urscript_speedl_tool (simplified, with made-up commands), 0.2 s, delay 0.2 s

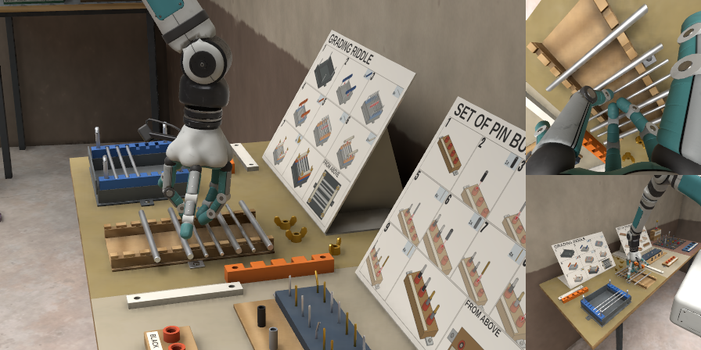R -114 525 1310, -10 99 -3, 96 10 25, 10, tips 0 -13 147, 113 -36 129, 8 10 146, -8 11 147, -113 -36 129. Base. Camera 578, 0 33 94, 100 1 0

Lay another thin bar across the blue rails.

speedl(in_tool([0.000, 0.005, 0.033, 0.00, 0.00, 0.00]), a=5)
rq_move(239)
set_thumb([0.000, 0.000, 0.000])
set_index([0.000, 0.000, 0.000])
set_middle([0.000, 0.000, 0.000])
set_ring([0.000, 0.000, 0.000])
set_little([0.000, 0.000, 0.000])
set_base([0.000, 0.000, 0.00])
